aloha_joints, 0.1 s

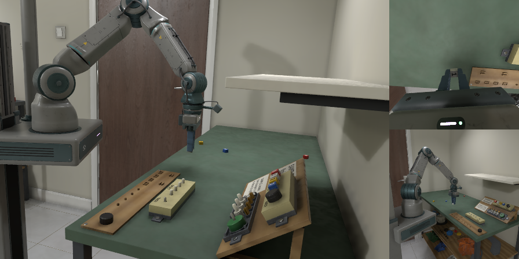R joints -32 43 -44 114 45 42 -27, 524 -18 883, 0 0 -100, -22 -98 0, 18. Torso joints 535. Base. Camera 451 -1056 1164, 8 98 -20, 100 -7 6
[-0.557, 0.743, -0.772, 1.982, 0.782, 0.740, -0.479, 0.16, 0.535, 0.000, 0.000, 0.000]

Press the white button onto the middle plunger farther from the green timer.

[-0.382, 0.694, -0.685, 2.004, 0.693, 0.682, -0.923, 0.08, 0.536, 0.000, 0.000, 0.000]
